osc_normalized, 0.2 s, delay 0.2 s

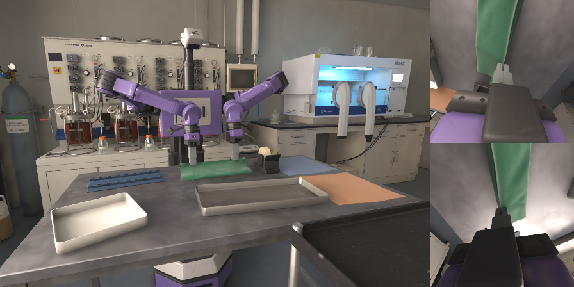R 423 -61 57, 15 -1 -99, 99 0 15, 2. L 427 128 62, 15 0 -99, -99 0 -15, 2. Base. Camera 1364 -243 330, -94 28 -20, 29 96 0

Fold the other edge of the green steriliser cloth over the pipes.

[-0.003, 0.000, -0.014, 0.000, 0.000, 0.000, 1.00, -0.003, -0.004, -0.014, 0.000, 0.000, 0.000, 1.00, 0.000, 0.000, 0.000]
